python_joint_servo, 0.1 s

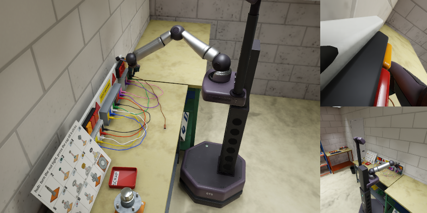R joints 24 72 47 64 90 -74 -53, 701 -120 923, 13 1 -99, 6 -100 0, 8, tips 13 35 124, 20 58 125, 3 58 125, -10 43 56, -22 42 51. Torso joints 767. Base. Camera 54 1603 2070, 19 -76 -62, -97 -24 0
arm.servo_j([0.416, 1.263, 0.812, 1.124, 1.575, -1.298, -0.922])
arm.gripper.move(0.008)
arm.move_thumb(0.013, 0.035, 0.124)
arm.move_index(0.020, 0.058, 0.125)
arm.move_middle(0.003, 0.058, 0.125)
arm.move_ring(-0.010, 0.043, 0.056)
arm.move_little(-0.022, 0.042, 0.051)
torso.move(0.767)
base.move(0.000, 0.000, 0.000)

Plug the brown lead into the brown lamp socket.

arm.servo_j([0.418, 1.262, 0.812, 1.129, 1.576, -1.296, -0.919])
arm.gripper.move(0.014)
arm.move_thumb(0.012, 0.031, 0.123)
arm.move_index(0.020, 0.062, 0.125)
arm.move_middle(0.006, 0.062, 0.125)
arm.move_little(-0.021, 0.041, 0.051)
